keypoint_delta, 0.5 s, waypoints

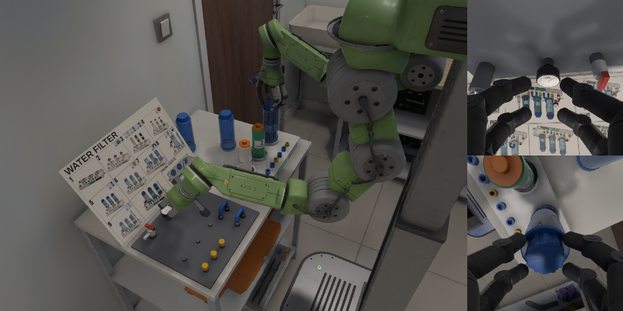R 95 704 1078, -1 100 0, -57 0 82, 37, tips 19 -26 147, 18 26 147, -18 26 147, -18 -26 146. L -223 806 704, -44 82 36, -64 0 -77, 28, tips 18 22 147, 18 -22 147, -18 -22 147, -18 22 147. Base. Camera 912, -4 66 75, 100 5 0

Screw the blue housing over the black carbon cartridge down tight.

R499500501517501556480500443t500500500i500500500m500501500r500500500 L500500500498499497503499503t500500500i500500500m500500500r500500500 B500500500
